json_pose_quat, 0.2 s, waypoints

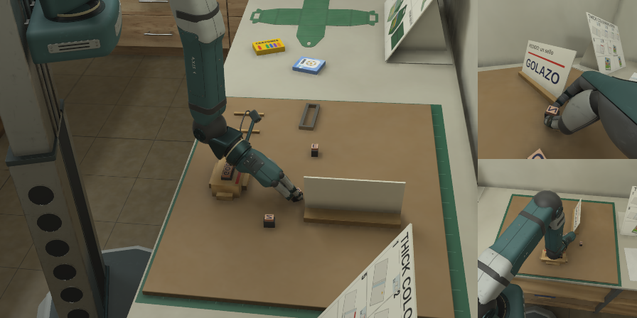R 497 -360 32, 64 -3 -77, 22 -95 21, 6, tips 15 32 124, 16 61 125, 6 44 71. Base. Camera 282 -1461 960, 7 80 -59, 99 -13 -6
{"arm": {"position": [0.497, -0.360, 0.032], "rotation": [0.063, 0.931, 0.139, 0.332], "gripper": 0.006, "thumb": [0.015, 0.032, 0.124], "index": [0.016, 0.061, 0.125], "middle": [0.006, 0.044, 0.071]}, "base": [0.000, 0.000, 0.000]}

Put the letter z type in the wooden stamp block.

{"arm": {"gripper": 0.011, "thumb": [0.015, 0.027, 0.124], "index": [0.016, 0.065, 0.125]}}
